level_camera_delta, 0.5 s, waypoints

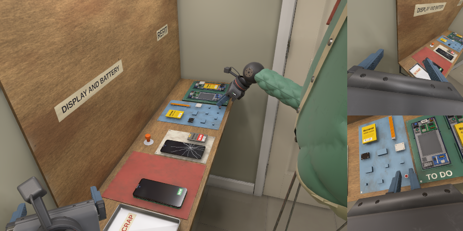R 174 634 1059, -61 76 22, 34 0 94, 21. L -231 383 318, -41 38 83, 91 13 39, 110. Base. Camera 665, -3 55 84, 100 6 0

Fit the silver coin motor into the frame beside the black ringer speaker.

R500511500 L500500500500500500500 B500500500
